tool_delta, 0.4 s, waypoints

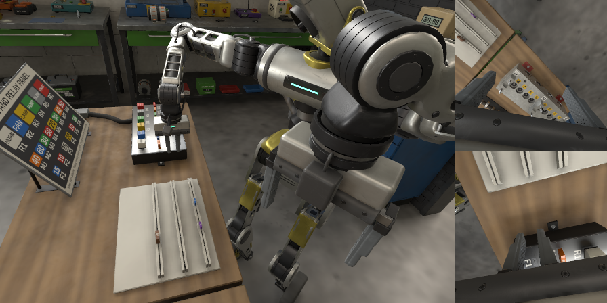R -148 565 714, 0 100 1, -96 0 -27, 20. L 123 266 198, 0 100 0, 75 0 -66, 110. Base. Camera 634, 5 62 78, 100 -8 0

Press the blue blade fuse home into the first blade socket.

R645476502500500500500 L500500500500500500500 B500500500
